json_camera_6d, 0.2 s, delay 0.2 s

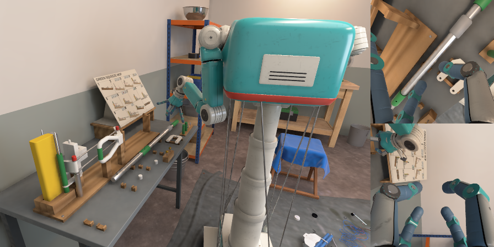R 278 -300 1180, -99 -6 11, 10 -91 39, 42, tips 0 -28 123, 28 0 123, 0 28 123, -28 0 123. L -94 -58 1262, -44 76 47, 43 -28 86, 29, tips 0 22 123, 94 0 111, 0 -21 123, -96 0 109. Base. Camera 584, 4 -93 -37
{"right": {"position": [0.278, -0.300, 1.180], "rotation": [-0.075, -0.401, -0.913, 0.098, -0.914, 0.394], "gripper": 0.042, "thumb": [0.000, -0.028, 0.123], "index": [0.028, 0.000, 0.123], "middle": [0.000, 0.028, 0.123], "ring": [-0.028, 0.000, 0.123]}, "left": {"position": [-0.094, -0.058, 1.262], "rotation": [-0.789, -0.579, 0.206, 0.432, -0.284, 0.856], "gripper": 0.029, "thumb": [0.000, 0.022, 0.123], "index": [0.094, 0.000, 0.111], "middle": [0.000, -0.021, 0.123], "ring": [-0.096, 0.000, 0.109]}, "base": [0.000, 0.000, 0.000]}

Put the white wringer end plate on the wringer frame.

{"right": {"position": [0.278, -0.300, 1.180], "rotation": [-0.075, -0.401, -0.913, 0.098, -0.914, 0.394], "gripper": 0.042, "thumb": [0.000, -0.027, 0.123], "index": [0.027, 0.000, 0.123], "middle": [0.000, 0.027, 0.123], "ring": [-0.028, 0.000, 0.123]}, "left": {"position": [-0.042, -0.002, 1.285], "rotation": [-0.854, -0.492, 0.166, 0.344, -0.295, 0.891], "gripper": 0.030, "thumb": [0.000, 0.022, 0.123], "index": [0.097, 0.000, 0.108], "middle": [0.000, -0.021, 0.123], "ring": [-0.096, 0.000, 0.108]}, "base": [0.000, 0.000, 0.000]}
